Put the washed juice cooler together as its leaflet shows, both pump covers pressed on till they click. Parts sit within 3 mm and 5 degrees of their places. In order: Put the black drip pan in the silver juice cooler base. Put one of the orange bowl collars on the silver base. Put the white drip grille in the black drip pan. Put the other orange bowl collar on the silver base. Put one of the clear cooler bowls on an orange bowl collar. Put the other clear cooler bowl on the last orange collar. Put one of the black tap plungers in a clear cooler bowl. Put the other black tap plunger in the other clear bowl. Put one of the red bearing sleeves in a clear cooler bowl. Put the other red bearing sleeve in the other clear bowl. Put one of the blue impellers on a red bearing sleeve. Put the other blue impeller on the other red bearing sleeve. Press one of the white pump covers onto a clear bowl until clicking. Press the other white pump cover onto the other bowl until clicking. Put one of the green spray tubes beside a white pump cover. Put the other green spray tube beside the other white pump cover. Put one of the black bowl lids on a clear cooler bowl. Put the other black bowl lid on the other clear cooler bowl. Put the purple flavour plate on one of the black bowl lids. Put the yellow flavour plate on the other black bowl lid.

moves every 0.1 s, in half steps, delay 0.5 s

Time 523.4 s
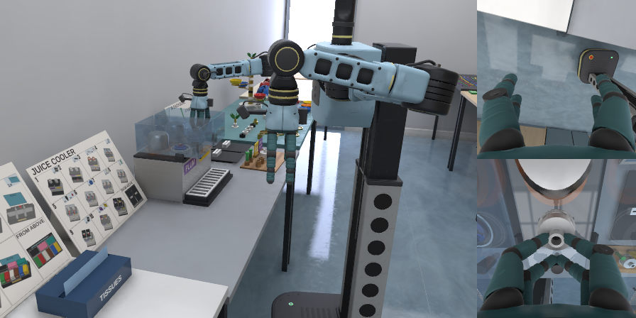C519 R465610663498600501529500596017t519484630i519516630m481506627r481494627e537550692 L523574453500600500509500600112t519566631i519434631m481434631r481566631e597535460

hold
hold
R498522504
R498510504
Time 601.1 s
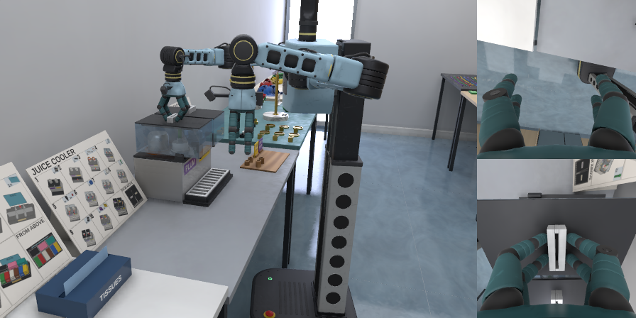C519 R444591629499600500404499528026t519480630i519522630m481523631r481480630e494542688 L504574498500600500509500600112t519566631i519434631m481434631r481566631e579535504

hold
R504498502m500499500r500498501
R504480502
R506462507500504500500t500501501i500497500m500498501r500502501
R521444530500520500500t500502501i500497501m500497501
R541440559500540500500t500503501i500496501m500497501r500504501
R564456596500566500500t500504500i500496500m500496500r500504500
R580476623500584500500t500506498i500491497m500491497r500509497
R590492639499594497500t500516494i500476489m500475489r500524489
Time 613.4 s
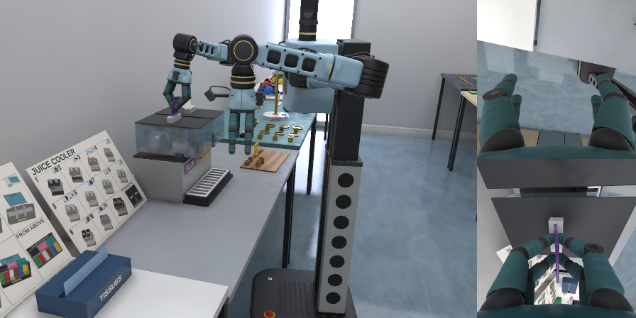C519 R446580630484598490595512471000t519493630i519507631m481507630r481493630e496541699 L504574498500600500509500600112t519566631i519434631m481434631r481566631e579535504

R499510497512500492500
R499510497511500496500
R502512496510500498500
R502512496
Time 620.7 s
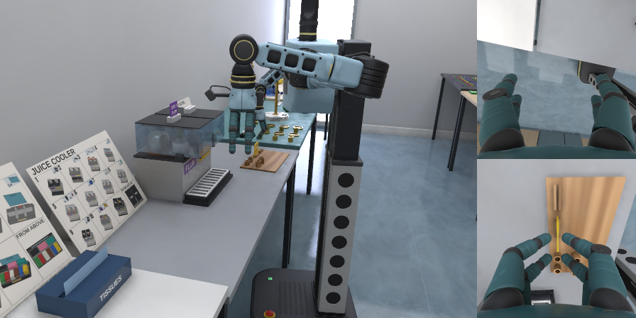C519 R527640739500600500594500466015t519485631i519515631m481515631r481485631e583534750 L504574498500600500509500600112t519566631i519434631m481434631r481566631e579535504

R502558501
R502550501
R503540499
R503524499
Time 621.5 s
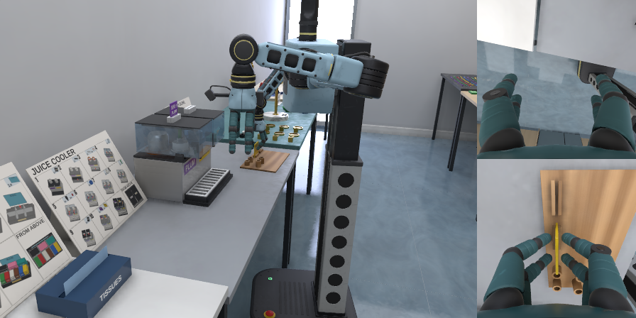C519 R528654740500600500594500466015t519485631i519515631m481515631r481485631e574539752 L504574498500600500509500600112t519566631i519434631m481434631r481566631e579535504

Rt500504500i500495500m500496500r500504500
Rt500504500i500495500m500496500r500504500
Rt500504500i500495500m500496500r500504500
Rt500504500i500495500m500496500r500504500
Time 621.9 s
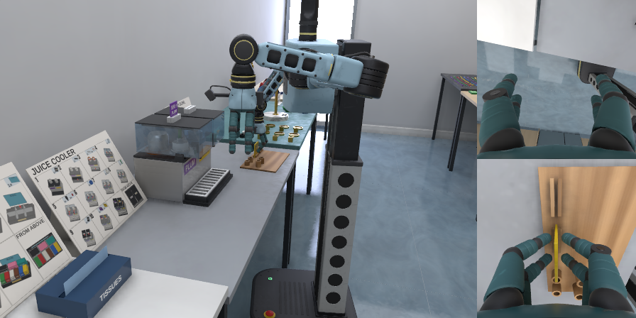C519 R528656740500600500594500466014t519485631i519515631m481515631r481485631e572540753 L504574498500600500509500600112t519566631i519434631m481434631r481566631e579535504

Rt500499500i500500499m500495500r500504500
Rt500506497i500488494m500490495r500510495
Rt500514493i500477487m500479488r500521488
Rt500520489i500470481m500471481r500529481
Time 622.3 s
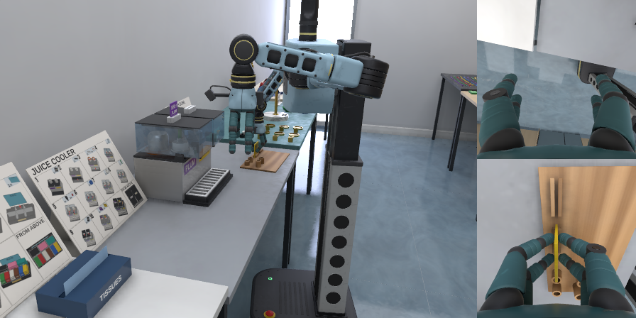C519 R528656740500600500594500466003t519490631i519509631m481510631r481490631e572540753 L504574498500600500509500600112t519566631i519434631m481434631r481566631e579535504

hold
Rm500473482
hold
hold
R500480500
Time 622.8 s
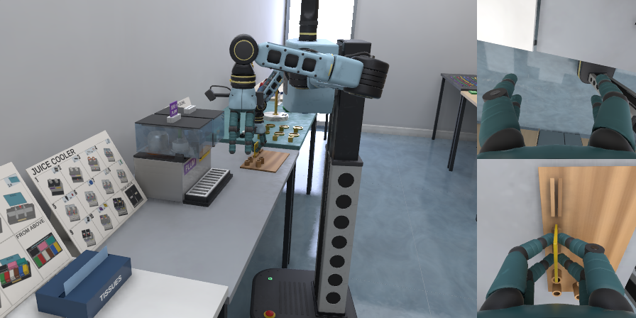C519 R528656740500600500594500466000t519492630i519507631m481507631r481492631e572540753 L504574498500600500509500600112t519566631i519434631m481434631r481566631e579535504

R498458499
R485426491499500502500e545476492
R466402478e549478490
R442390458498498504500
R421388441497498505500
R412388428497498507500
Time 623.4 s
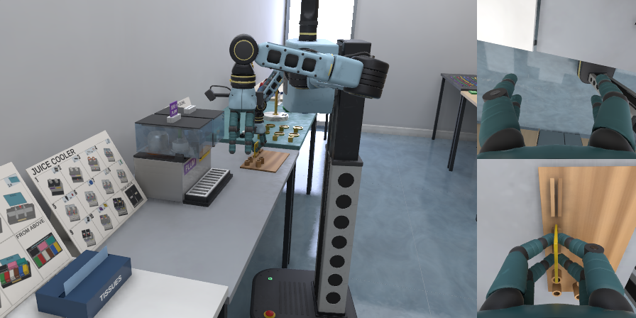C519 R528656740500600500594500466000t519493630i519507631m481507630r481493630e572540753 L504574498500600500509500600112t519566631i519434631m481434631r481566631e579535504

R410390418497498507500
R414390414497496507500
R416390410497496507500
R419388409497498507500
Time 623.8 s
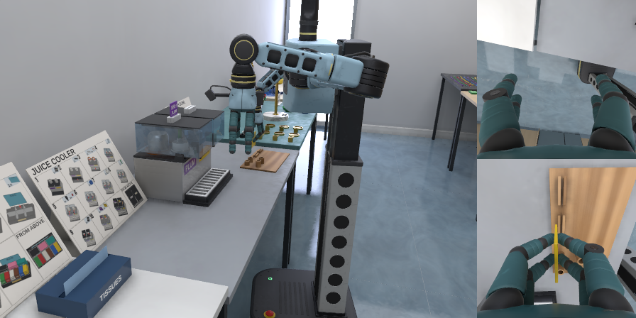C519 R524643737499600500594501466000t519493630i519507631m481507630r481493630e580536751 L505574498500600500509500600112t519566631i519434631m481434631r481566631e579535504

R419388409497498507500
R419390409497498507500
R419390409497498507500
R418390407495498506500e376494482 Le502500501
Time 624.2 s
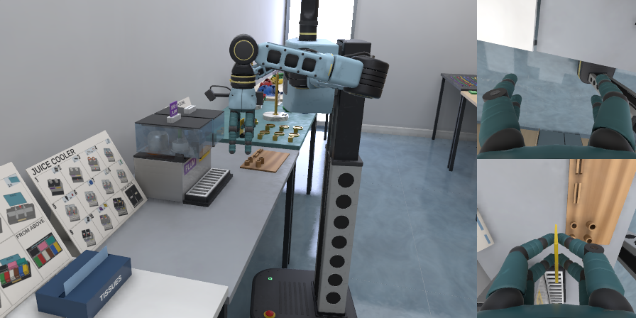C519 R507621723494600499594505467000t519493630i519507631m481507630r481493630e575538752 L504574498500600500509500600112t519566631i519434631m481434631r481566631e579535504

R419392405494498508500e372486471
R414400400496496509500e372480458
R410414394496496509500e370476444
R406434388496498509500
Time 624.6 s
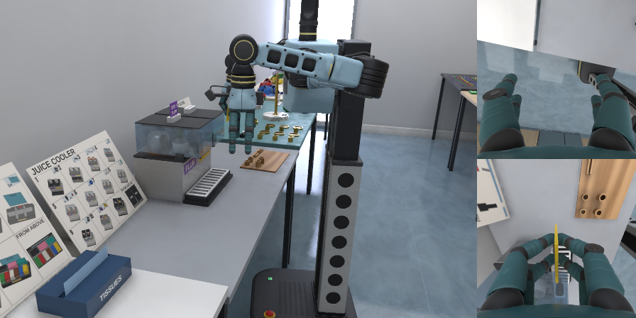C519 R495604710490600497594508468000t519493630i519507631m481507630r481493630e560540753 L504574498500600500509500600112t519566631i519434631m481434631r481566631e579535504

R407452386495498511500
R420476401
R439494423496498509500
R464510455
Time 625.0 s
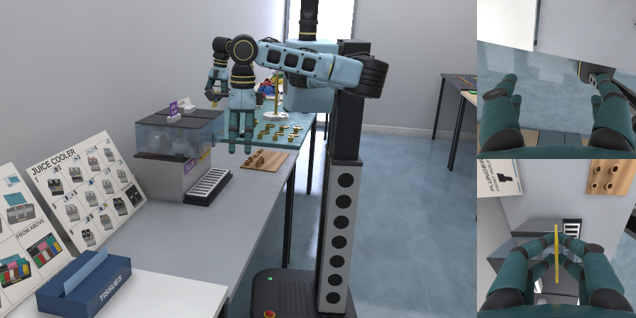C519 R480586694487599495594511469000t519493630i519507631m481507630r481493630e539539749 L504574498500600500509500600112t519566631i519434631m481434631r481566631e579535504

R484516482
R499514497
hold
hold
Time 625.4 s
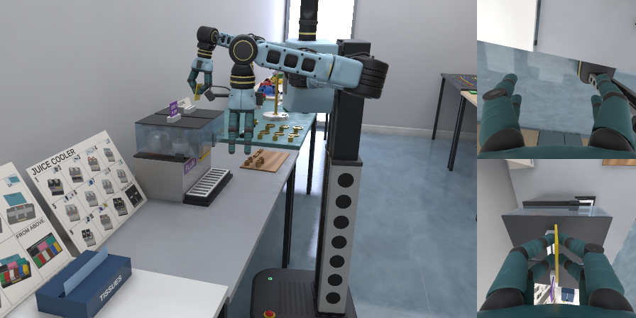C519 R462574672482598493594515471000t519493630i519507631m481507630r481493630e517536736 L504574498500600500509500600112t519566631i519434631m481434631r481566631e579535504

R502500501
hold
hold
hold
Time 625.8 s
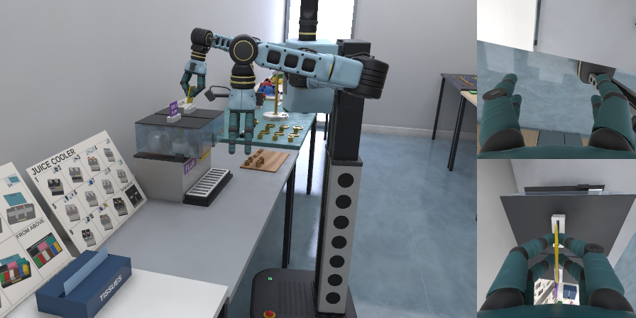C519 R457576667480598492594517471000t519493630i519507631m481507630r481493630e513536732 L504574498500600500509500600112t519566631i519434631m481434631r481566631e579535504

hold
R505498504
hold
hold
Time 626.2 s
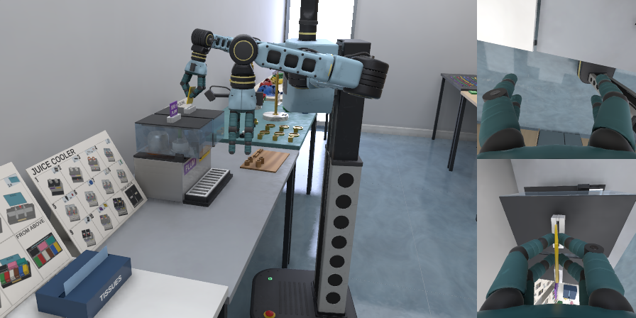C519 R457577667479597491594517471000t519493630i519507631m481507630r481493630e513537732 L504574498500600500509500600112t519566631i519434631m481434631r481566631e579535504

hold
R502500501
R502504501
R502508501501500498500
R502512501499500497500
R502510501
R502510501
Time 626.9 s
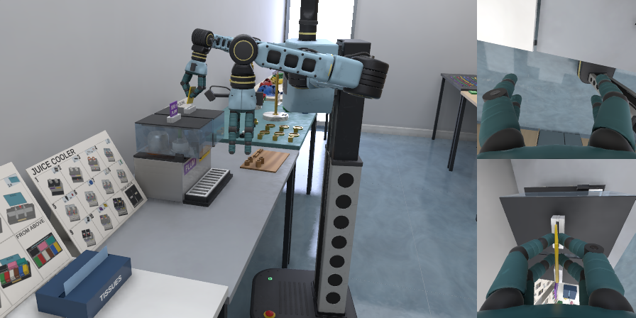C519 R457577667479597491594517471000t519493630i519507631m481507630r481493630e513537732 L504574498500600500509500600112t519566631i519434631m481434631r481566631e579535504

hold
R504504502
R506502501
R505502503501500498500
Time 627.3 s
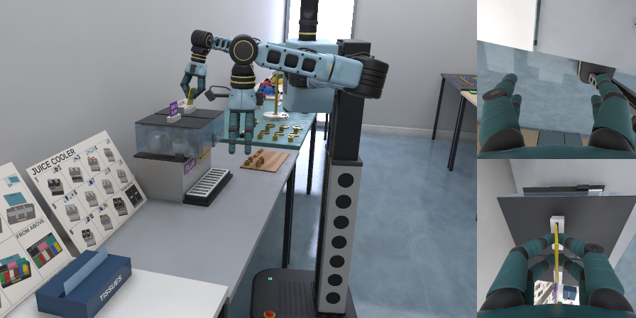C519 R457578667480598491594516471000t519493630i519507631m481507630r481493630e513537732 L504574498500600500509500600112t519566631i519434631m481434631r481566631e579535504

R502504505499498493500
R497504507495498487500
R496504509493498481500
R494504508495500482500t500517490i500472482m500472481r500528480
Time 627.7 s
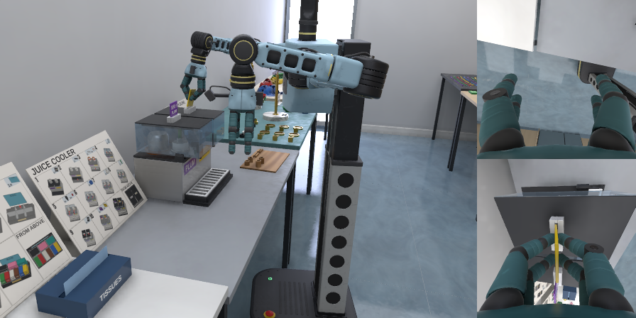C519 R457579667480598491594516471000t519493630i519507631m481507630r481493630e513538732 L504574498500600500509500600112t519566631i519434631m481434631r481566631e579535504

R496506505501500483500
R496508500509500486500
R497510497513500486500
R497512497514500489500
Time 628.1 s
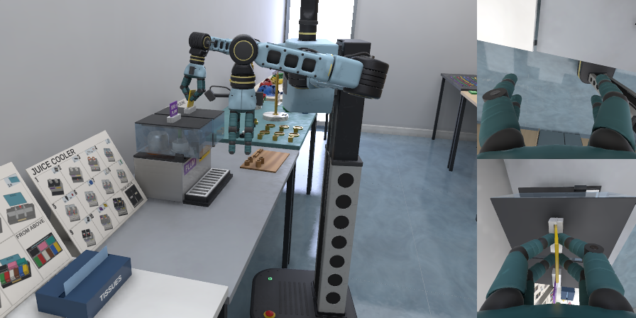C519 R457580667486598490595511472000t519493630i519507631m481507630r481493630e513538732 L504574498500600500509500600112t519566631i519434631m481434631r481566631e579535504

R500512496512500492500
R499512497511500496500
R501512498
R503512499504500500500
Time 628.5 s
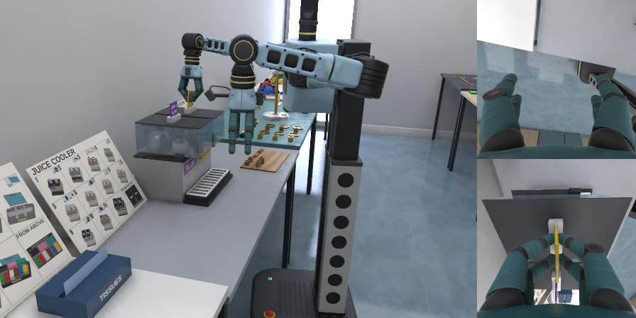C519 R456582667496600491596501472000t519493630i519507631m481507630r481493630e510538729 L504574498500600500509500600112t519566631i519434631m481434631r481566631e579535504

R502510501
R502504501
R502502501500500500500
hold
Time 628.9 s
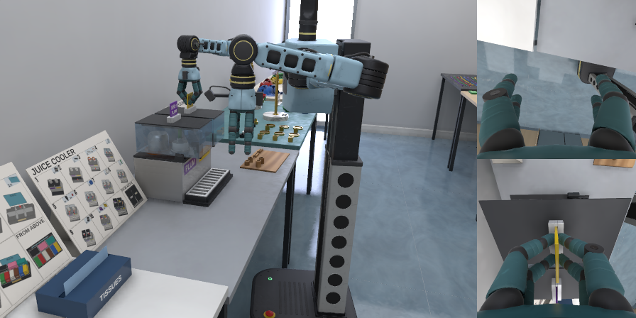C519 R455584667501600498596499472000t519493630i519507631m481507630r481493630e507538724 L504574498500600500509500600112t519566631i519434631m481434631r481566631e579535504

hold
Rt500509496i500485493m500485492r500515492
Rt500500501i500501500m500501500r500500501
Rt500498500i500502500m500502500r500498500
Rt500496500i500504500m500504500r500496500
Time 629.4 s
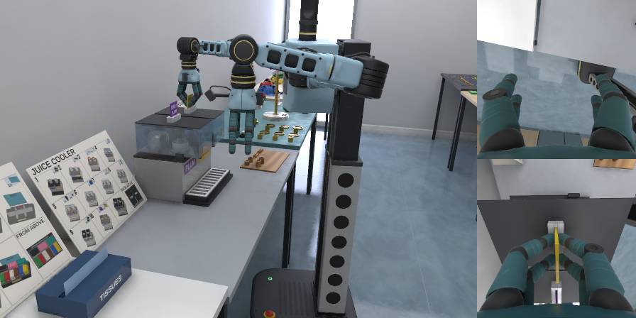C519 R455585666501600500596499472000t519493630i519507631m481507630r481493630e506538723 L504574498500600500509500600112t519566631i519434631m481434631r481566631e579535504

Rt500496499r500496499
hold
Rt500498500i500504500m500503500r500498500
Rt500498501m500503500r500498501
Ri500503500r500498501
Rm500502500r500498501
